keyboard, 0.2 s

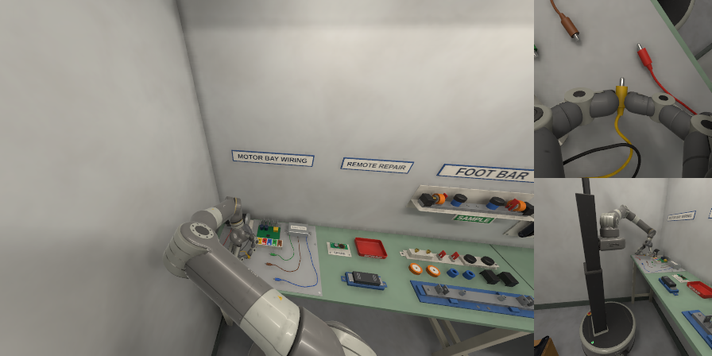R -96 844 481, 24 90 -36, -73 -8 -68, 4, tips 0 -16 158, 30 101 173, 0 11 161, -30 101 173. Base. Camera 1740, 0 60 80, 100 0 0

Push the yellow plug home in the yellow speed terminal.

> d4 r16 w9 i8 q1 j8 x4 thumb 0 1 -1 index 0 -2 1 middle 0 -1 -1 ring 0 -1 0
